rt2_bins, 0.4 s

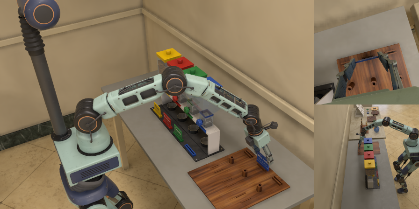R 713 -261 836, 34 0 -94, -1 -100 0, 79. Base. Camera -153 -1119 1945, 32 76 -57, 89 -44 -8

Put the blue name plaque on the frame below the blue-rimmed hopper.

0 77 150 150 129 132 120 120 128 128 128
